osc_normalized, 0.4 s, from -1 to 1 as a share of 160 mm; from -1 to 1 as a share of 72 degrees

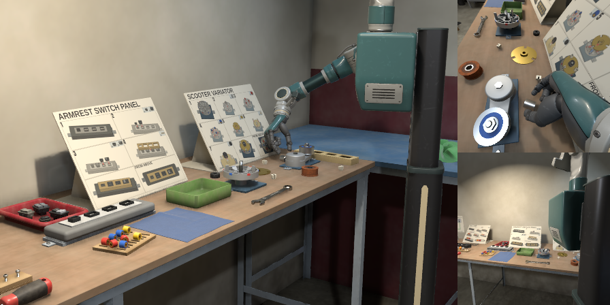R 388 -354 45, -44 27 -86, 70 70 -14, 21, tips 15 22 124, 15 72 126, 6 44 74, -10 40 66, -21 39 60. Base. Camera 8 1908 515, 25 -95 -21, -97 -25 0

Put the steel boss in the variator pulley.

[0.004, -0.001, -0.143, 0.000, 0.000, 0.000, 0.57, 0.000, 0.000, 0.000, 0.000, 0.000, 0.000, 0.000, 0.000, 0.000, 0.000, 0.000, 0.000, 0.000, 0.000, 0.000, 0.000, 0.000, 0.000]
